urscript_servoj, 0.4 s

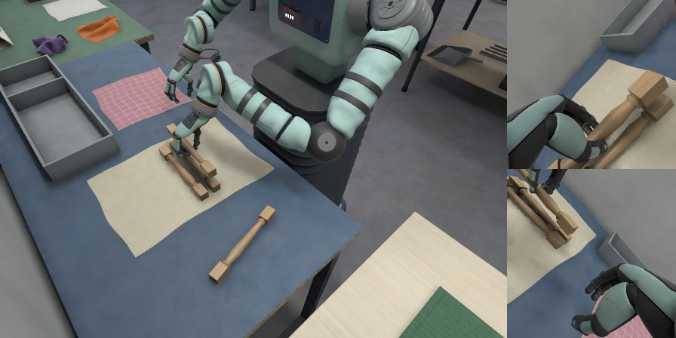R joints 10 47 -27 139 52 -108 87, 359 -219 71, 0 0 -100, 100 -1 0, 34, tips 13 16 104, 18 63 105, 3 63 105. L joints 47 16 -49 101 51 -117 102, 470 -2 77, 0 0 -100, -100 1 0, 14, tips 13 -25 104, 17 -51 105, 3 -52 105. Torso joints 307. Base. Camera 725 559 679, -42 -50 -75, -76 65 0
servoj([0.1819, 0.8167, -0.4756, 2.4281, 0.9072, -1.8916, 1.5171]) # right
rq_move(147) # right
set_thumb([0.013, 0.016, 0.104]) # right
set_index([0.018, 0.063, 0.105]) # right
set_middle([0.003, 0.063, 0.105]) # right
servoj([0.8195, 0.2749, -0.8628, 1.7677, 0.8858, -2.0412, 1.7751]) # left
rq_move(210) # left
set_thumb([0.013, -0.025, 0.104]) # left
set_index([0.017, -0.051, 0.105]) # left
set_middle([0.003, -0.052, 0.105]) # left
set_torso([0.307])
set_base([0.000, 0.000, 0.0000])

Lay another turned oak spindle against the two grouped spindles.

rq_move(146) # right
servoj([0.8131, 0.2777, -0.8694, 1.7670, 0.8754, -2.0289, 1.7725]) # left
rq_move(255) # left
set_thumb([0.015, -0.040, 0.099]) # left
set_index([0.017, -0.042, 0.102]) # left
set_middle([0.003, -0.049, 0.103]) # left
